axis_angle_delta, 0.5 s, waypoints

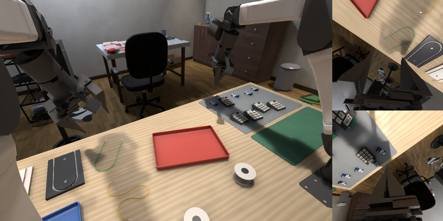R 499 -261 111, 28 4 -96, 38 91 15, 0. L 419 222 143, 27 -28 -92, -27 90 -35, 75. Camera 11 195 396, 77 -35 -54, -44 -90 -4

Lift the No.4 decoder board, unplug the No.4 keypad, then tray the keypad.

right position: 1.1 -1.2 -0.7; rotation: -0.34 0.24 0.91 7.0; gripper: 3.8
